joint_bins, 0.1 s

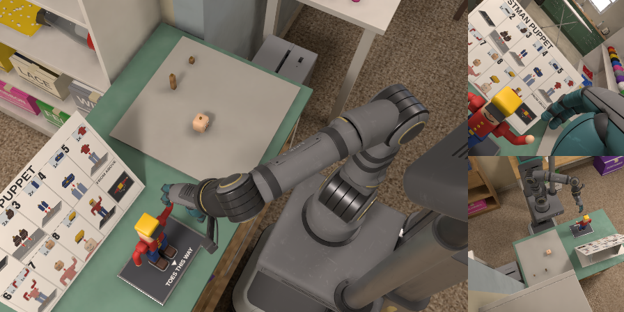R joints -76 -17 -19 113 -42 67 71, 335 224 321, 3 -1 -100, 100 -5 3, 58, tips 13 4 104, 18 74 105, 3 74 105. Torso joints 568. Base. Camera 124 475 1198, 18 -41 -89, -88 -47 3

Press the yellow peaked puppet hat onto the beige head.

128 128 128 128 128 128 128 184 128 128 128 128 128 128 128 128 128 128 128 128 128
